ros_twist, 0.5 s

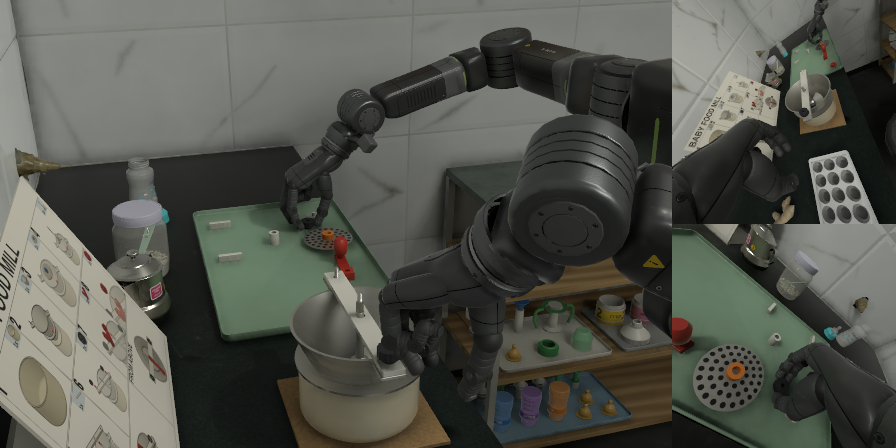R 458 -518 19, 0 0 -100, 100 1 0, 19, tips 15 31 124, 24 64 126, 6 65 125, -10 40 63, -21 39 57. L 521 261 225, 0 -1 -100, -42 91 -1, 34, tips 15 -23 124, 24 -71 125, 7 -72 125, -10 -40 66, -21 -39 59. Base. Camera 739 738 589, -23 -88 -41, -97 26 -1

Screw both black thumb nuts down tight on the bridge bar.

right_twist: {linear: {x: 0.001, y: 0.013, z: 0.133}, angular: {x: 0.00, y: 0.00, z: 0.07}}
right_gripper: {position: 0.004}
right_thumb: {thumb_x: 0.000, thumb_y: 0.000, thumb_z: 0.000}
right_index: {index_x: -0.001, index_y: -0.003, index_z: -0.001}
right_middle: {middle_x: 0.000, middle_y: -0.005, middle_z: -0.002}
right_ring: {ring_x: 0.000, ring_y: 0.000, ring_z: -0.009}
right_little: {little_x: 0.001, little_y: 0.000, little_z: -0.006}
left_twist: {linear: {x: -0.001, y: -0.044, z: -0.009}, angular: {x: 0.01, y: 0.01, z: 0.81}}
left_gripper: {position: 0.035}
left_thumb: {thumb_x: 0.000, thumb_y: 0.000, thumb_z: 0.000}
left_index: {index_x: 0.000, index_y: 0.000, index_z: 0.000}
left_middle: {middle_x: 0.000, middle_y: 0.000, middle_z: 0.000}
left_ring: {ring_x: 0.000, ring_y: 0.000, ring_z: 0.000}
left_little: {little_x: 0.000, little_y: 0.000, little_z: 0.000}
cmd_vel: {linear: {x: 0.000, y: 0.000}, angular: {z: 0.000}}
